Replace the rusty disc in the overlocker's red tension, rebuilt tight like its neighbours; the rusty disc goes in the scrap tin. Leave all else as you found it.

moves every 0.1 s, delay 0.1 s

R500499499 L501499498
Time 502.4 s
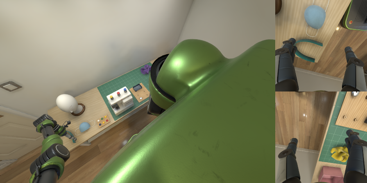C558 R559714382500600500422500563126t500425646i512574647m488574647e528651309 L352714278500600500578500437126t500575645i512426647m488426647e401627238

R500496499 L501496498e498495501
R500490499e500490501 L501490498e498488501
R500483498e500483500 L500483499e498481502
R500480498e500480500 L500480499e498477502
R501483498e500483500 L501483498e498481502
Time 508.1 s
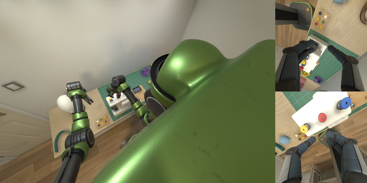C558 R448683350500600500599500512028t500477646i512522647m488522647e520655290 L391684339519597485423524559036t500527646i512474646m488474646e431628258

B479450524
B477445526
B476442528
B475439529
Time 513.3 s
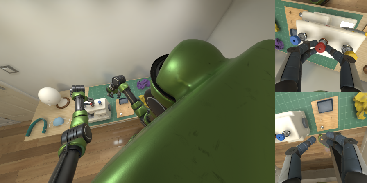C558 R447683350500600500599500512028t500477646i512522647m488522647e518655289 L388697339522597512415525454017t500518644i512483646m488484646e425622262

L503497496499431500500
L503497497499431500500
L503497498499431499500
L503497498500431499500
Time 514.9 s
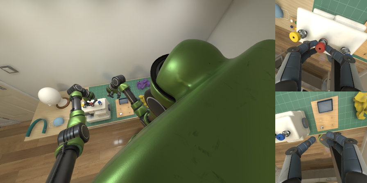C558 R447683350500600500599500512028t500477646i512522647m488522647e517655289 L389697339481597485578524558017t500518644i512483646m488484645e423623260

L498498500500431500500
L498498500500435500500
L499498499501454500500
L500498499501476500500
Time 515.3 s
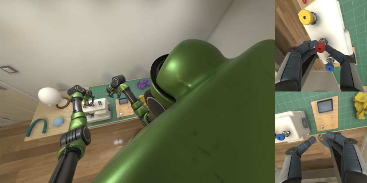C558 R447683350500600500599500512028t500477646i512522647m488522647e517655289 L389697340497597476513525596017t500518644i512483646m488484645e424625258

hold
hold
hold
hold
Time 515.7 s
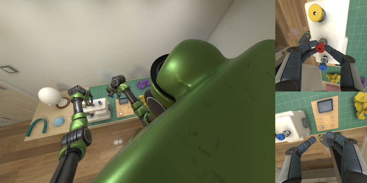C558 R447683350500600500599500512028t500477646i512522647m488522647e517655289 L389697340500597476501524597017t500518644i512483646m488484646e425626258

hold
hold
L500497498
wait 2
L501496498t500485494i500513495m500512496
L501496499499500501500t500495499i500504499m500504499
L500496499499501501500t500501500i500499500m500499500
L501496499499505501500t500502500i500498500m500498500
L501497498500524500500t500503499i500497499m500497499
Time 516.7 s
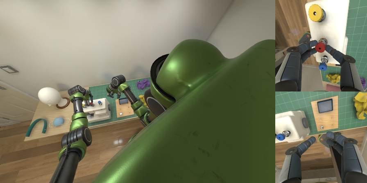C558 R447683350500600500599500512028t500477646i512522647m488522647e517655289 L389696340499597475502525597022t500520645i512481646m488482646e425625259

L503498497500545500500t500503499i500497499m500497499
L503499496500561500500t500503500i500497500
L503500496500567500500i500498500m500498500
L502500497500569499500i500498501m500497501
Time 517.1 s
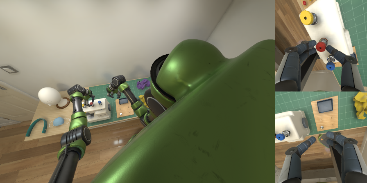C558 R447683350500600500599500512028t500477646i512522647m488522647e517655289 L389696340485597480558525578027t500523644i512478646m488479645e424624259

L502499497500569499500t500502501i500498501
L501498496500569499500
L501499495500569499500t500502501m500498501
L501499496500569499500i500499500
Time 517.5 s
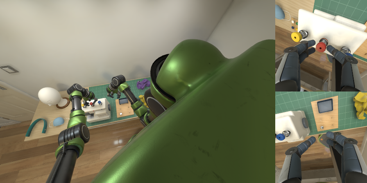C558 R447683350500600500599500512028t500477646i512522647m488522647e517655289 L389696339475597494595525520031t500524645i512477647m488477646e422621262

L500499496500569499500m500499500
L500499496500569499500
L499498496500569500500
L499499496500569500500
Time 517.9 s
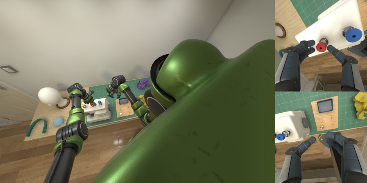C558 R447683350500600500599500512028t500477646i512522647m488522647e517655289 L389696339480597514580525445032t500525646i512476647m488476646e422617265

L499499496500569500500
L499499497499569500500
L499499498499569500500
L499499498499569500500
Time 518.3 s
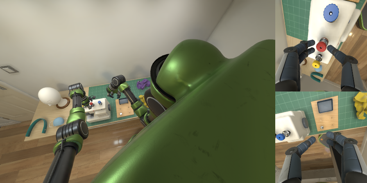C558 R447683350500600500599500512028t500477646i512522647m488522647e517655289 L388696339496597524514525404032t500525646i512476647m488476646e423617265

L498499499500569500500
L498499499500570500500
L499499499500570501500
L499499499500569501500
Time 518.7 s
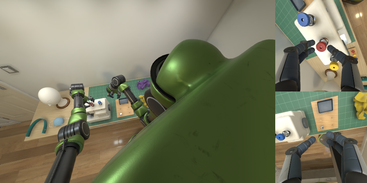C558 R447683350500600500599500512028t500477646i512522647m488522647e517655289 L388696339516597519439525425032t500525646i512476647m488476646e424620264

L500499500500569501500
L500499500500569500500
L500499501500569500500
L501499501501569500500
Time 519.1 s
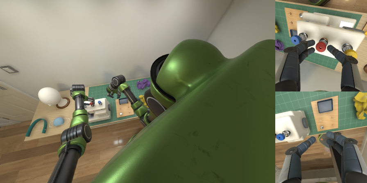C558 R447683350500600500599500512028t500477646i512522647m488522647e517655289 L388696339525597498403525503032t500525646i512476647m488476646e425623261

L501499500501565501500
L500499500501546501500
L499499499501524501500
L500499498
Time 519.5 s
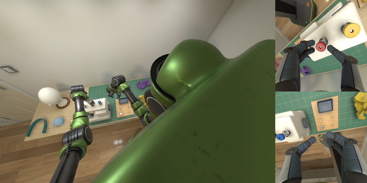C558 R447683350500600500599500512028t500477646i512522647m488522647e517655289 L388696340519597485422524557032t500525646i512476647m488476646e426625260

hold
hold
L500499498500500500500
hold
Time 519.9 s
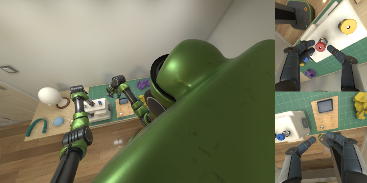C558 R447683350500600500599500512028t500477646i512522647m488522647e517655289 L388696340519597485423524559032t500525646i512476647m488476646e426625259

hold
Lt500495500i500505500m500505500
L500500498
Lt500495500i500505500
Lt500495500i500505500m500505500
L500499498500499500500t500495500i500505500m500504500
L500499498500495500500t500499500i500501500m500501500
